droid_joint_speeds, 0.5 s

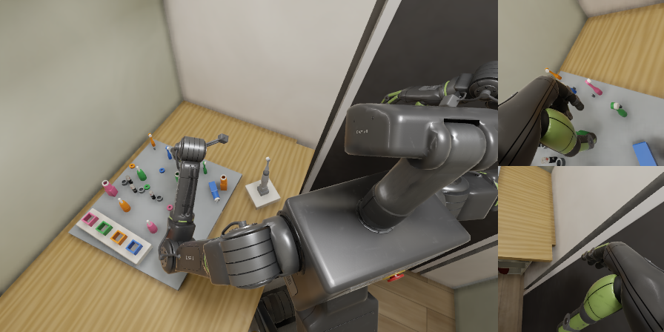R joints 68 105 -27 136 -70 78 -157, 285 -318 350, 0 0 -100, 96 29 0, 96, tips 15 -12 123, 21 106 124, 4 106 125, -13 107 122, -28 104 102. L joints 23 30 -8 121 20 -103 30, 469 280 126, 0 0 -100, -98 -21 0, 24, tips 15 -19 125, 15 -74 126, 6 -43 74, -10 -40 66, -21 -39 59. Torso joints 421. Base. Camera -83 285 848, 54 -22 -81, -31 -95 5

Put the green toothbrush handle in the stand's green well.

[0.00, 0.00, 0.00, 0.00, 0.00, 0.00, 0.00, 0.00, 0.000, 0.000, 0.000, 0.000, 0.000, 0.000, 0.000, 0.000, 0.000, 0.000, 0.000, 0.000, 0.000, 0.000, 0.000, -0.16, 0.12, 0.24, -0.07, 0.06, 0.13, -0.03, 0.74, 0.000, 0.000, 0.000, 0.000, 0.000, 0.000, 0.000, 0.000, 0.000, 0.000, 0.000, 0.000, 0.000, 0.000, 0.000, 0.000, 0.000, 0.000, 0.000]
